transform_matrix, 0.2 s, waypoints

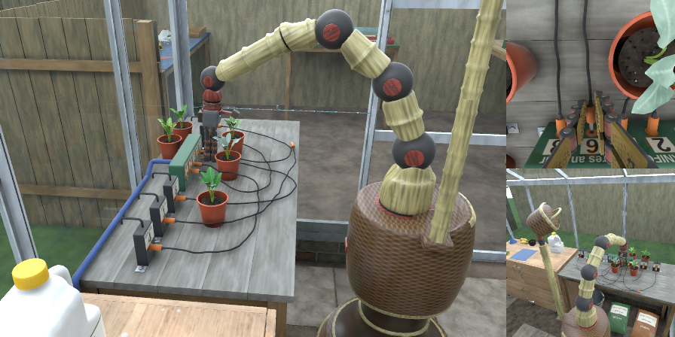R 695 -91 48, 6 1 -100, -7 100 1, 13. Base. Camera 343 1241 691, 13 -88 -45, -99 -15 0
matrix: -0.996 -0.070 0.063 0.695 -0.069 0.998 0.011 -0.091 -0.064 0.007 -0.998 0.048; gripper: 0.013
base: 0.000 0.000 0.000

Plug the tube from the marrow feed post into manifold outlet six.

matrix: -0.995 -0.069 0.067 0.702 -0.068 0.998 0.011 -0.090 -0.068 0.006 -0.998 0.049; gripper: 0.000
